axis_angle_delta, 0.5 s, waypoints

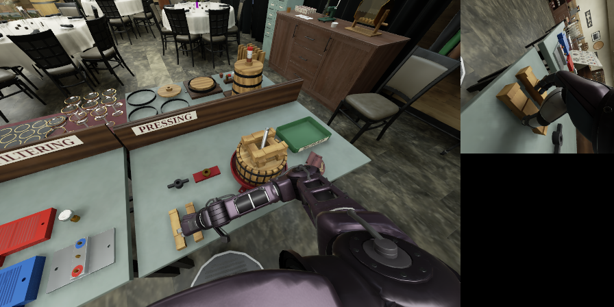R 301 77 818, 33 6 -94, -17 99 0, 56, tips 13 5 105, 20 73 105, 5 73 105, -8 34 56, -18 33 50. Base. Head -14 52. Camera 124 -20 1447, 60 -15 -78, -25 -97 0

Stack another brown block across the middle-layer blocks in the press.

position: 0.2 0.0 0.0; rotation: 0.15 0.29 -0.95 0.1; gripper: 5.6; thumb: 0.0 0.0 0.0; index: 0.0 0.0 0.0; middle: 0.0 0.0 0.0; ring: 0.0 0.0 0.0; little: 0.0 0.0 0.0
base: 0.0 0.0 0.0
